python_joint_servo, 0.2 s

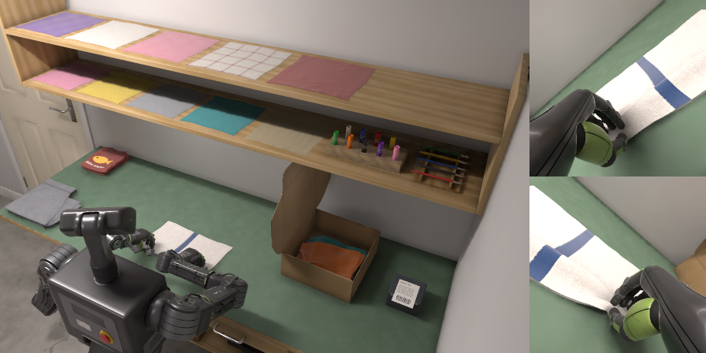R joints 57 3 -91 92 6 -91 92, 475 84 18, 23 -2 -97, 97 -5 23, 6, tips 16 43 120, 20 61 123, 4 68 124, -13 65 122, -28 67 109. L joints -2 32 0 114 27 -57 10, 477 307 18, 24 -4 -97, -97 8 -25, 10, tips 17 -41 120, 20 -61 123, 4 -69 124, -13 -66 122, -28 -68 109. Torso joints 437. Base. Camera -534 -763 1384, 73 37 -58, 46 -89 0
right.servo_j([0.994, 0.054, -1.583, 1.602, 0.113, -1.589, 1.608])
right.gripper.move(0.006)
right.move_thumb(0.016, 0.043, 0.120)
right.move_index(0.020, 0.061, 0.123)
right.move_middle(0.004, 0.068, 0.124)
right.move_ring(-0.013, 0.065, 0.122)
right.move_little(-0.028, 0.067, 0.109)
left.servo_j([-0.038, 0.560, 0.006, 1.991, 0.474, -1.002, 0.166])
left.gripper.move(0.010)
left.move_thumb(0.017, -0.041, 0.120)
left.move_index(0.020, -0.061, 0.123)
left.move_middle(0.004, -0.069, 0.124)
left.move_ring(-0.013, -0.066, 0.122)
left.move_little(-0.028, -0.068, 0.109)
torso.move(0.437)
base.move(0.000, 0.000, 0.000)

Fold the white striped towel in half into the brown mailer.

right.servo_j([0.991, 0.051, -1.581, 1.597, 0.123, -1.589, 1.602])
right.gripper.move(0.000)
right.move_thumb(0.016, 0.046, 0.119)
right.move_index(0.020, 0.057, 0.123)
right.move_middle(0.004, 0.063, 0.123)
right.move_ring(-0.013, 0.062, 0.122)
right.move_little(-0.028, 0.064, 0.109)
left.servo_j([-0.029, 0.565, 0.002, 1.991, 0.479, -1.027, 0.171])
left.gripper.move(0.000)
left.move_thumb(0.017, -0.047, 0.119)
left.move_index(0.021, -0.057, 0.122)
left.move_middle(0.004, -0.066, 0.124)
left.move_ring(-0.013, -0.064, 0.122)
left.move_little(-0.028, -0.066, 0.109)
